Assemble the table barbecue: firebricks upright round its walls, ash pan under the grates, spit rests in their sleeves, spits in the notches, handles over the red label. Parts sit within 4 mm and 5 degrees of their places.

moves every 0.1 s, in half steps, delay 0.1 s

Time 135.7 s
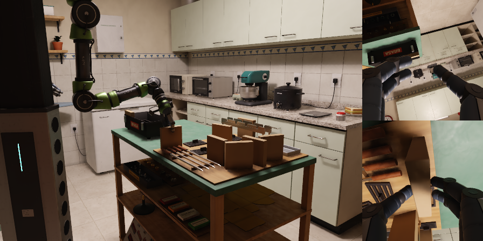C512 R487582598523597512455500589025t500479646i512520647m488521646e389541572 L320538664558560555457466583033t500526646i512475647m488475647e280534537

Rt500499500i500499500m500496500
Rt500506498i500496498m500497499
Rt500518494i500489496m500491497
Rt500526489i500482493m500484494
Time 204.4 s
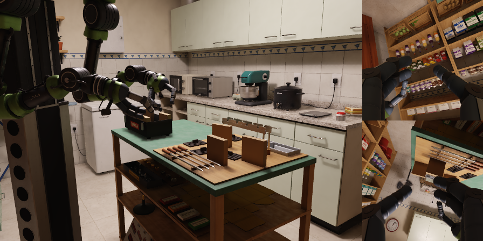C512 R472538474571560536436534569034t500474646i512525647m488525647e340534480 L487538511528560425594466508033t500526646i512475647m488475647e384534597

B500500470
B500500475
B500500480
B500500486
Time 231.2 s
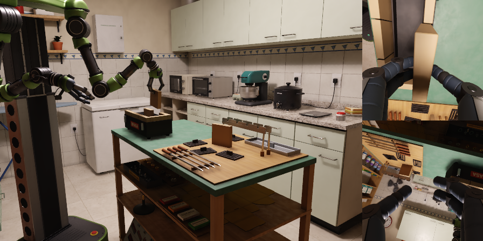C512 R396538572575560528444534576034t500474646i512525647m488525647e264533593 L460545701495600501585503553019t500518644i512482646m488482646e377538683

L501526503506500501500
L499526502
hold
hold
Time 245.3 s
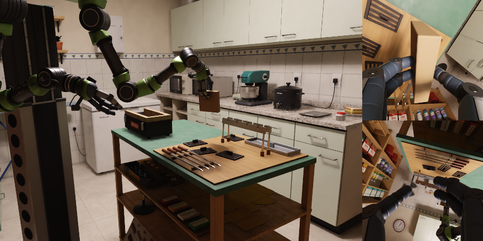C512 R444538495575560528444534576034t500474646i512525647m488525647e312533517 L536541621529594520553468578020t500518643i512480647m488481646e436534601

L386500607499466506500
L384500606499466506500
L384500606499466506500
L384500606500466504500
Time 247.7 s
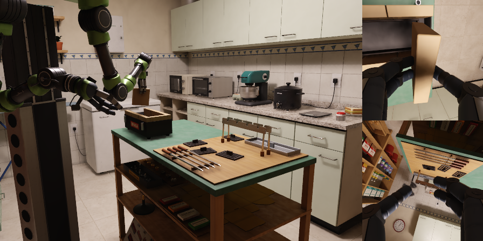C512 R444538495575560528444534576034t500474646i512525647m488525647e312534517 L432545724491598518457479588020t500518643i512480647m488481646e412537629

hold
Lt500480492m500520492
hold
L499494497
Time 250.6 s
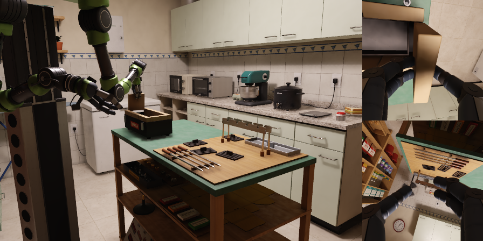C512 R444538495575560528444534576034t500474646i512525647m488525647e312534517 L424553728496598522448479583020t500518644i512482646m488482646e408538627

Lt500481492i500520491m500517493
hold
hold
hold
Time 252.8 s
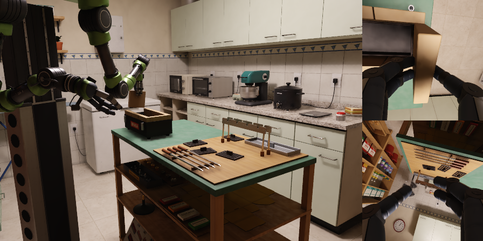C512 R444538495575560528444534576034t500474646i512525647m488525647e312534517 L426549729490599510448486585020t500519644i512482646m488482646e412534637

L504526502
L504528500503500499500
L497528494508500493500
L490532486514500487500
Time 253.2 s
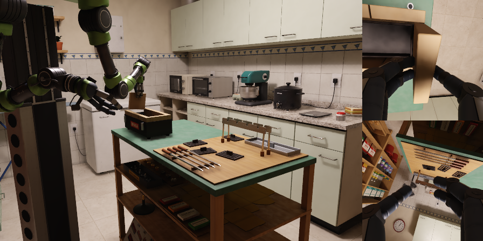C512 R444538495575560528444534576034t500474646i512525647m488525647e312534517 L426554730489599510449486585020t500519644i512482646m488482646e412535635

L484536483516500486500
L484538483515500488500
L488528489511500492500
hold
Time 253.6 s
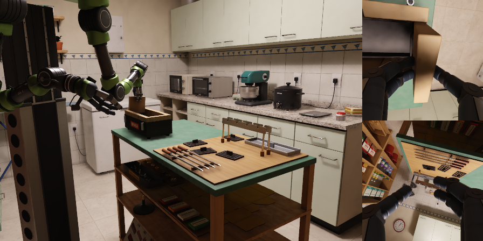C512 R444538495575560528444534576034t500474646i512525647m488525647e312534517 L425560728495598517448483584020t500519644i512482646m488482646e408538628

hold
L497496496
hold
hold
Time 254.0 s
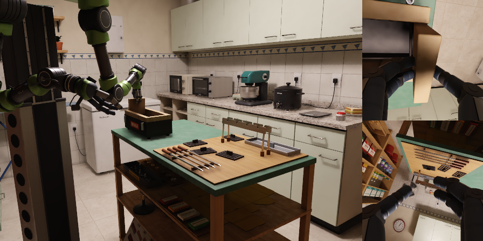C512 R444538495575560528444534576034t500474646i512525647m488525647e312534517 L424562728497598520448482583020t500519644i512482646m488482646e407539625

L495516497503500499500
L492540498504500497500
L492562498
L494566499502500496500
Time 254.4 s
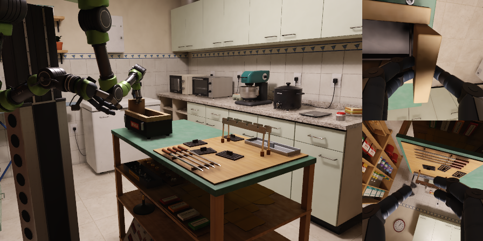C512 R444538495575560528444534576034t500474646i512525647m488525647e312534517 L424564728498598520448481583020t500519644i512482646m488482646e407539624

L496550498
hold
hold
hold
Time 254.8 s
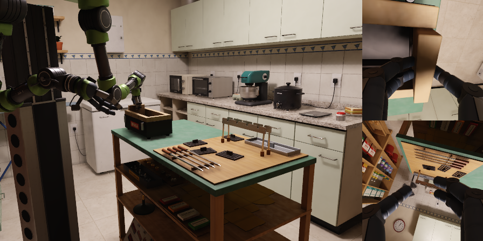C512 R444538495575560528444534576034t500474646i512525647m488525647e312534517 L423574728499598521447482583020t500519644i512482646m488482646e406539622

hold
L498510499
L496526503498502499500
L496538503496502498500
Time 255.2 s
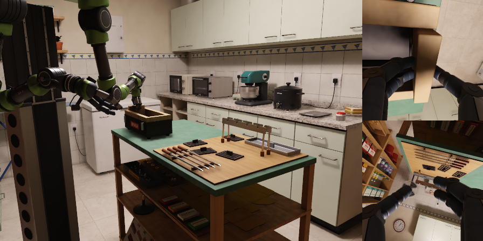C512 R444538495575560528444534576034t500474646i512525647m488525647e312534517 L423575728499598521447482583020t500519644i512482646m488482646e406539621

L495536504496502495500
L496524500
hold
L496500498
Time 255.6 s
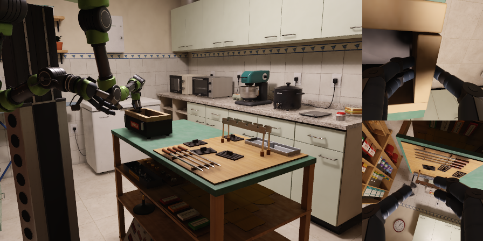C512 R444538495575560528444534576034t500474646i512525647m488525647e312534517 L423581729501598518448485584020t500519644i512482646m488482646e405539622

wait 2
L498500499t500485494i500515494m500513495
Lt500495498i500505498m500505498
Lt500501500i500499500m500499500
Lt500502500i500498500m500498500
Lt500503500i500497500m500497500
Lt500504500i500497500m500496500
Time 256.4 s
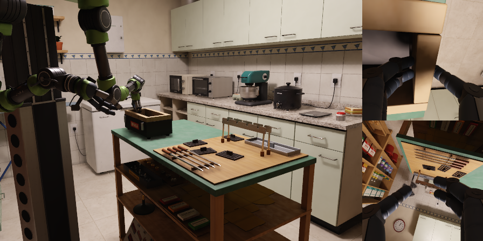C512 R444538495575560528444534576034t500474646i512525647m488525647e312534517 L423581729501598519448485584024t500520644i512479646m488480646e405539622

Li500497500
Lm500496500
Lt500502501i500498500
Lt500502501i500498500
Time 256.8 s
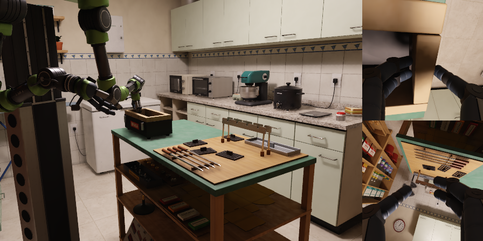C512 R444538495575560528444534576034t500474646i512525647m488525647e312534517 L423581729501598519448485584031t500524644i512476646m488476647e405539622

L499494497t500502501
L499480497
L499460497t500501500
L504424497
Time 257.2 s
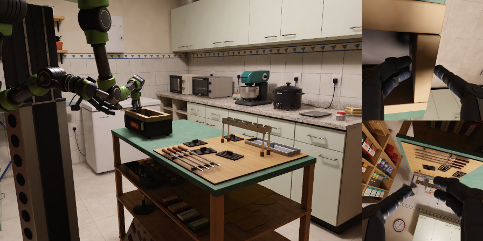C512 R444538495575560528444534576034t500474646i512525647m488525647e312534517 L423580729501598519448485584035t500526645i512474646m488474647e405539622

L514400491498504499500t500501500
L546406472497516501500
L581434452496528500500
L613466435493540501500
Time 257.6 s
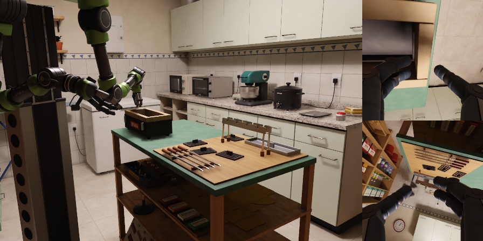C512 R444538495575560528444534576034t500474646i512525647m488525647e312534517 L426567727502598518451485586036t500527645i512474646m488474647e406539624

L626484426493544501500
L633492423493546501500
L635496424493548501500
L635498424493548501500
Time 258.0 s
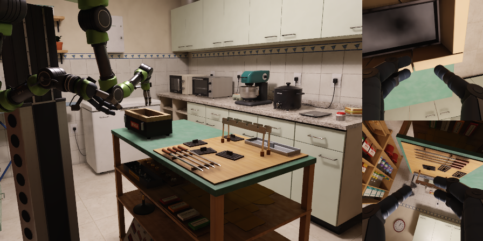C512 R444538495575560528444534576034t500474646i512525647m488525647e312534517 L446564715505599514472488595036t500527645i512474646m488474647e408539620

L635500424493548501500
L635500424493548501500
L633500423492548503500
L635498424492548503500
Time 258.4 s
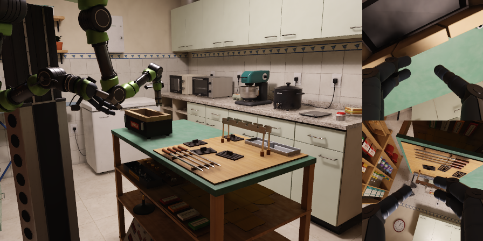C512 R444538495575560528444534576034t500474646i512525647m488525647e312534517 L467564703506599509498491600036t500527645i512474646m488474647e411539619

L635498424492548503500
L635498424494546503500
L635498424495546502500
L633498423494548503500
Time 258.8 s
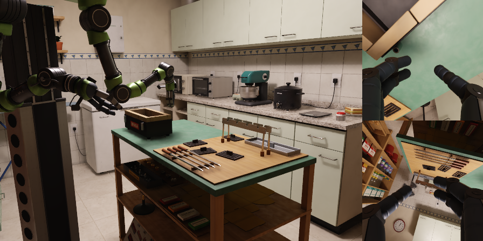C512 R444538495575560528444534576034t500474646i512525647m488525647e312534517 L489564691505600504524495597036t500527645i512474646m488474647e418538620

L635496424494548503500
L635496424495548504500
L635498424495548504500
L634498421495548504500
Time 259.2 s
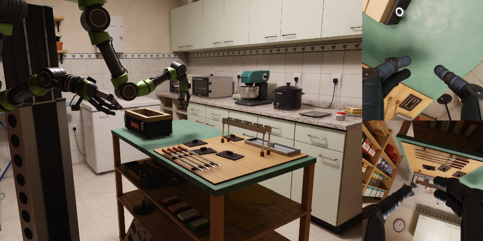C512 R444538495575560528444534576034t500474646i512525647m488525647e312534517 L510564679503600500548499588036t500527645i512474646m488474647e428535622

L634498421495548504500
L634496421498546504500
L633496423498546504500
L633496423498546504500
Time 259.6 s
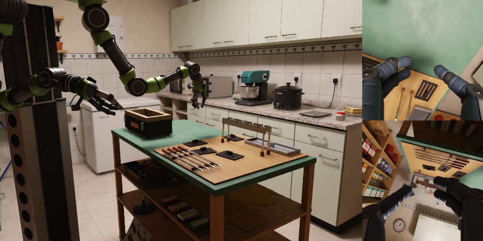C512 R444538495575560528444534576034t500474646i512525647m488525647e312534517 L531564667499600498569502573036t500527645i512474646m488474647e441530622

L626496426497546505500
L591496446498534504500
L551496468
hold
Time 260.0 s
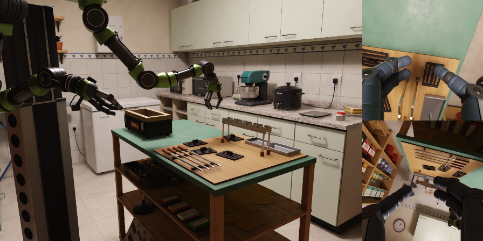C512 R444538495575560528444534576034t500474646i512525647m488525647e312533517 L550564657495600497583506556036t500527645i512474646m488474647e455521622

hold
hold
hold
hold
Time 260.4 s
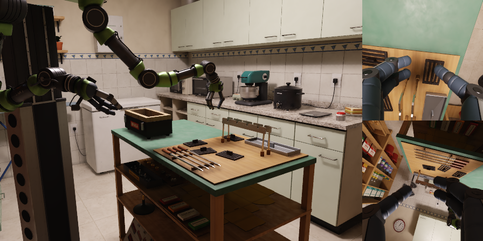C512 R444538495575560528444534576034t500474646i512525647m488525647e312533517 L551564656495600497584506554036t500527645i512474646m488474647e457519622

L498498499
L499498502
hold
hold
hold
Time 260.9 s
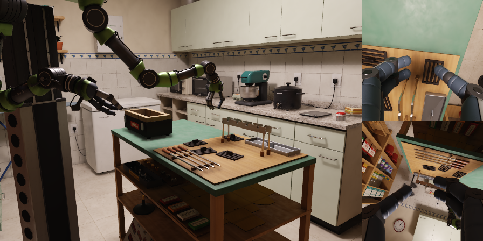C512 R444538495575560528444534576034t500474646i512525647m488525647e312533517 L551564656495600497584506554036t500527645i512474646m488474647e457519622

hold
hold
B502499500
B508498500
B516495500
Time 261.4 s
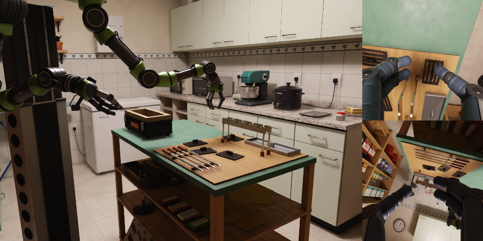C512 R444538495575560528444534576034t500474646i512525647m488525647e312533516 L551564656495600497584505554036t500527645i512474646m488474647e457519622

B525492500
B533489500
B541487500
B547484500
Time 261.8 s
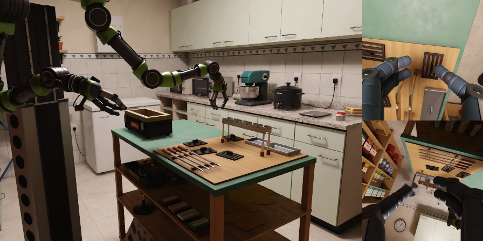C512 R450538488575560528445535576034t500474646i512525647m488525647e319534510 L557564650496600497584505554036t500527645i512474646m488474647e464519615

B553483500
B557482500
B560481500
B561480500
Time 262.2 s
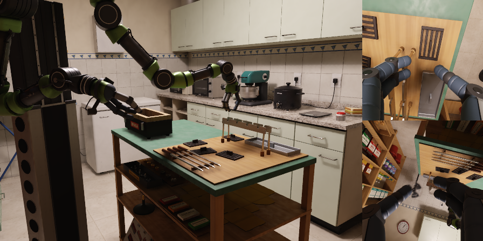C512 R466538472575560528444534576034t500474646i512525647m488525647e335534494 L574564633495600497584505554036t500527645i512474646m488474647e480519599

B562480500
B562480500
B560480500
B556482500
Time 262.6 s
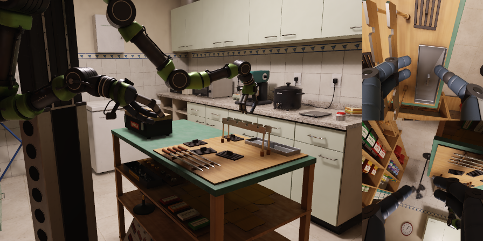C512 R485538453575560528444534576034t500474646i512525647m488525647e354534475 L593564614495600497584505554036t500527645i512474646m488474647e499519580

B551483500
B546485500
B540487500
B532490500
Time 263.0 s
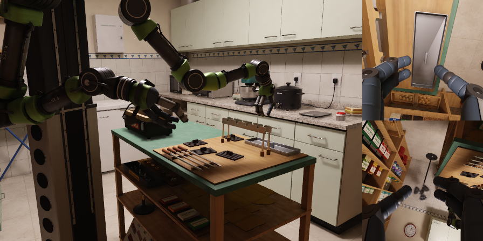C512 R502539436575560528444534576034t500474646i512525647m488525647e369533458 L609564597495600497584506554036t500527645i512474646m488474647e514519563

B523493500
B515495500
hold
hold
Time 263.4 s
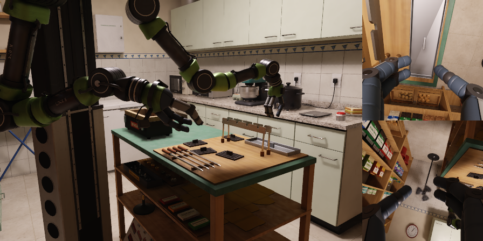C512 R509539428575560528444534576034t500474646i512525647m488525647e377533450 L617564589495600497584505554036t500527645i512474646m488474647e522520556

hold
L494536503t500492500i500507500m500508500 B501500500
L495578502t500498500i500501500m500502500
L492614503t500489497i500508498m500509498
